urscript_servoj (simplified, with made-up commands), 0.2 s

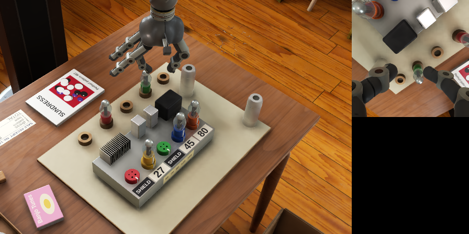R joints -53 55 -58 106 41 65 70, 586 92 212, 0 1 -100, -51 -86 -1, 39, tips 0 -32 176, 30 124 157, 0 30 178, -30 125 157. Torso joints 866. Camera 1353 -516 1131, -49 44 -75, 60 79 7
servoj([-0.9170, 0.9614, -1.0148, 1.8433, 0.7107, 1.1411, 1.2259])
rq_move(189)
set_thumb([0.000, -0.032, 0.176])
set_index([0.030, 0.124, 0.157])
set_middle([0.000, 0.030, 0.178])
set_ring([-0.030, 0.125, 0.157])
set_torso([0.866])

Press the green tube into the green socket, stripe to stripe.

servoj([-0.9923, 0.9405, -1.0059, 1.9847, 0.7904, 1.0682, 1.2491])
set_ring([-0.030, 0.124, 0.157])
